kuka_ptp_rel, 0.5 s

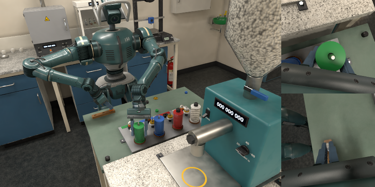R joints 94 66 -121 132 -92 42 -31, 310 -150 42, 0 50 -87, 100 1 0, 7. L joints 87 -9 -106 43 -95 50 28, 642 -104 69, 44 -24 -87, -49 -87 0, 52. Torso joints 412. Base. Camera 1327 -368 709, -80 33 -50, 41 91 -5

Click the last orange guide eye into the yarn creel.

R: GRIP(0.0)
L: PTP_REL {A1 -0.14, A2 -0.09, A3 -0.04, A4 -0.22, A5 0.01, A6 -0.04, A7 -0.12}
L: GRIP(64.5)
